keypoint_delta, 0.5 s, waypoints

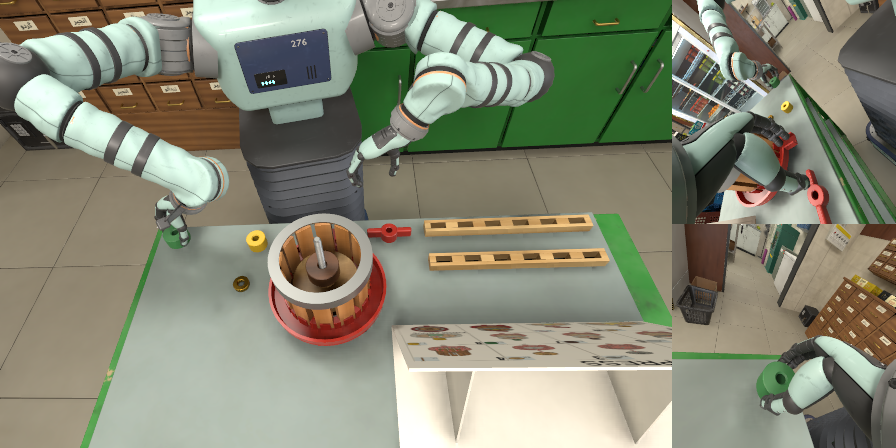R -380 618 455, -20 95 -23, -76 0 65, 40, tips 13 11 105, 20 63 105, 5 64 105. L 28 533 503, 0 100 0, 97 0 24, 53, tips 13 -7 105, 20 -72 105, 5 -72 105. Base. Camera 686, -7 80 60, 100 8 0

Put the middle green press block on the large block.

R556441479537499516539499450t500511499i499495499m500494498 L501500500504499502496499499t500501500i500500500m500500500 B500499500
